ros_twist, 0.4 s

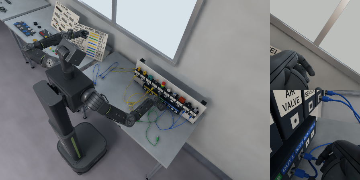R 627 -452 74, 58 15 -80, 2 -99 -17, 14, tips 14 22 90, 14 60 92, 5 37 65, -8 34 55, -18 32 50. L 506 400 388, 55 -79 -26, -82 -57 0, 14, tips 14 -21 90, 14 -58 91, 5 -37 62, -9 -33 56, -18 -33 50. Base. Camera -280 -700 1390, 51 33 -79, 66 -74 13

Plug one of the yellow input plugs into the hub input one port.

right_twist: {linear: {x: -0.024, y: -0.003, z: 0.015}, angular: {x: 0.00, y: 0.00, z: 0.00}}
right_gripper: {position: 0.014}
right_thumb: {thumb_x: 0.000, thumb_y: 0.000, thumb_z: 0.000}
right_index: {index_x: 0.000, index_y: 0.000, index_z: 0.000}
right_middle: {middle_x: 0.000, middle_y: -0.001, middle_z: -0.004}
right_ring: {ring_x: 0.000, ring_y: 0.000, ring_z: 0.000}
right_little: {little_x: 0.000, little_y: 0.000, little_z: 0.000}
left_twist: {linear: {x: -0.001, y: -0.001, z: 0.001}, angular: {x: 0.00, y: 0.00, z: 0.00}}
left_gripper: {position: 0.014}
left_thumb: {thumb_x: 0.000, thumb_y: 0.000, thumb_z: 0.000}
left_index: {index_x: 0.000, index_y: 0.000, index_z: 0.000}
left_middle: {middle_x: 0.000, middle_y: 0.000, middle_z: 0.000}
left_ring: {ring_x: 0.000, ring_y: 0.000, ring_z: 0.000}
left_little: {little_x: 0.000, little_y: 0.000, little_z: 0.000}
cmd_vel: {linear: {x: 0.000, y: 0.000}, angular: {z: -0.002}}
